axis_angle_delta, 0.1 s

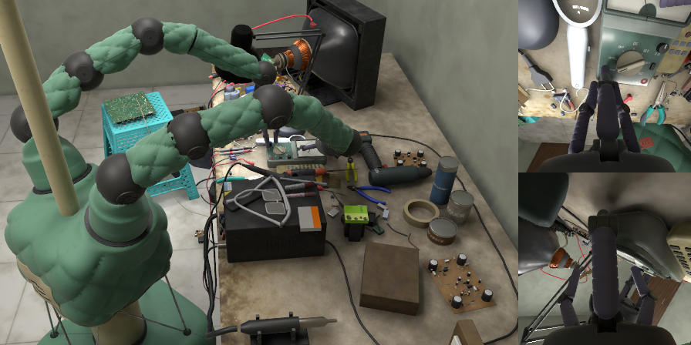R 694 -270 52, 45 70 -55, -60 -21 -77, 102. L 605 -145 50, 6 -4 -100, -21 -98 2, 25. Camera -452 -1010 1022, 59 51 -63, 64 -77 -2

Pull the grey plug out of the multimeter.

right position: 0.0 0.0 -0.9; rotation: -0.74 -0.67 0.05 1.8
left position: 0.0 0.0 -0.6
